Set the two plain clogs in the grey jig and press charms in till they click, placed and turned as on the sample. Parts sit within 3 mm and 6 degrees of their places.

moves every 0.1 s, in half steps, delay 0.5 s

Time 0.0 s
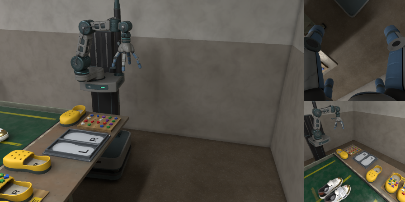C522 R455619700500600500599500486160t500407658i593500658m500593658r407500658e387559724

hold
B500500502
B501500508
B503500516
B504500525
B505500533
B507500540
R502500501 B508500546
B509500552
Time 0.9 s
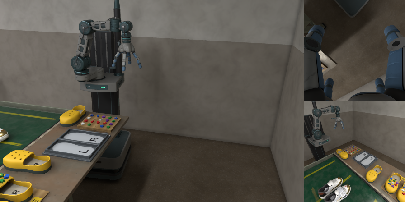C522 R456619701500600500599500488160t500407658i593500658m500593658r407500658e388559723

B510501558
B511501564
R500500500 B512501568
B512501572
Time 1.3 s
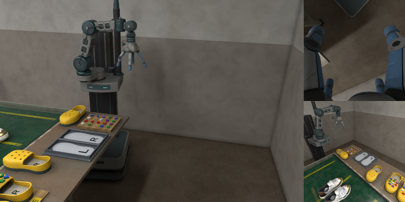C522 R465619706500600500600500500160t500407658i593500658m500593658r407500658e395559721

B513501576
B513501579
B514501581
B514501582
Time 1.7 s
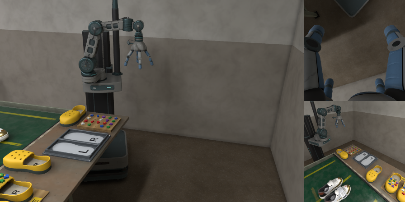C522 R477619716500600500599500516160t500407658i593500658m500593658r407500658e403559719

B514501583
B514501583
B514501582
B514501580
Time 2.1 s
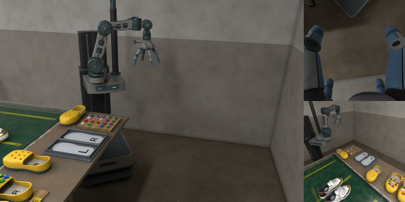C522 R491619736500600500591500542160t500407658i593500658m500593658r407500658e421559720

R499500502 B513501577
B512501574
B512501570
B511501565
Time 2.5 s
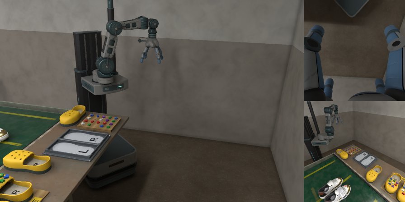C522 R500619757500600500578500563160t500407658i593500658m500593658r407500658e436559724

R501500498 B510501559
B509501554
B509501548
B507501541
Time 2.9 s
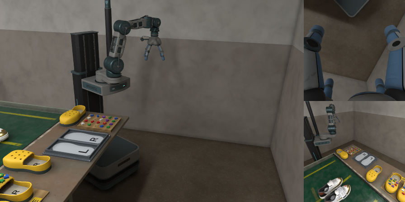C522 R502619776500600500563500577160t500407658i593500658m500593658r407500658e445559729

B506501533
B504501526
R501500498 B503500518
B502500511
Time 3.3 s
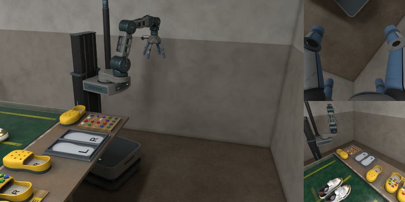C522 R502619792500600500548500588160t500407658i593500658m500593658r407500658e454559736

B502500504
R501500498 B505500502
B512500502
B520500503
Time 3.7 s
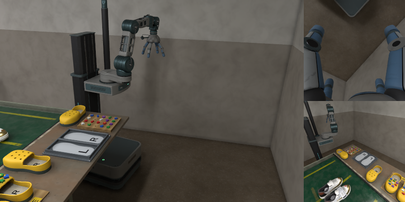C522 R500619800500600500540500592160t500407658i593500658m500593658r407500658e459559741

B528500503
B535500504
B542501506
B548501507
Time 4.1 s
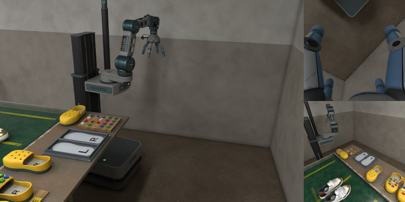C522 R501619801500600500538500592160t500407658i593500658m500593658r407500658e460559742

B553501507
B558500507
B562501509
B565501511
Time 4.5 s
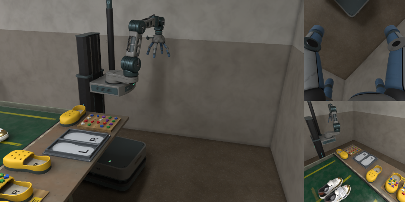C522 R515619797500600500536500593160t500407658i593500658m500593658r407500658e476559737

B568501511
B570501510
R501500498 B571501511
B571501511
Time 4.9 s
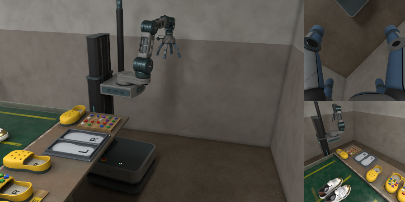C522 R534619791500600500535500594160t500407658i593500658m500593658r407500658e493559731

B570501511
B568501511
B565501510
B561500509
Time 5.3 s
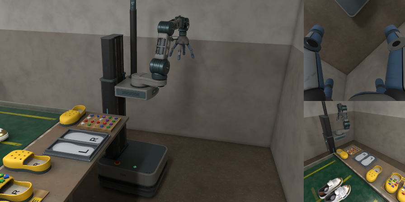C522 R561619785500600500531500595160t500407658i593500658m500593658r407500658e522559724

B557500509
B552500509
B547500509
B541500507
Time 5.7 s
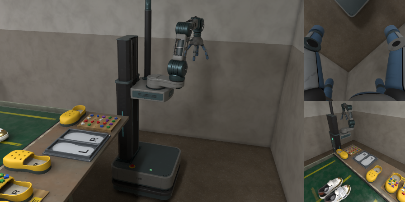C522 R588619779500600500528500596160t500407658i593500658m500593658r407500658e551559716

B534500506
B527500505
B519500504
B512500503
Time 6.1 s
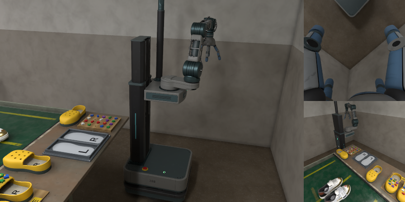C522 R613619775500600500525500597160t500407658i593500658m500593658r407500658e581559710

hold
B502500498
B503500494
B506500489
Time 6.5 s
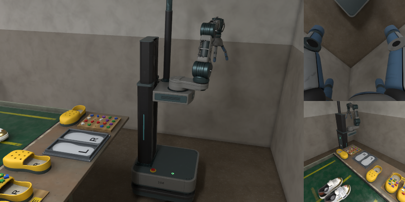C522 R623619773500600500524500597160t500407658i593500658m500593658r407500658e591559709

B509500485
B512500480
B514500475
R501500498 B516500471
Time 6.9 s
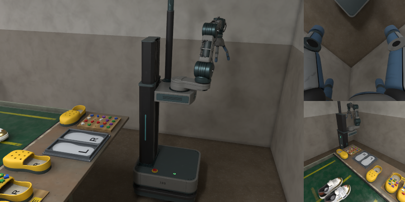C522 R625619773500600500524500597160t500407658i593500658m500593658r407500658e595559708

B519500467
B522499463
B524499458
R501500498 B526499455
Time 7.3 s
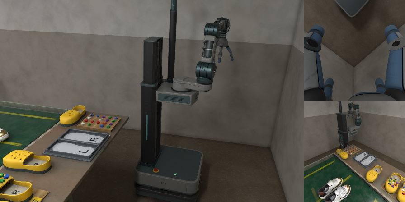C522 R634619766500600500529500596160t500407658i593500658m500593658r407500658e599559703

B528499452
B530498447
B532498443
B534498441
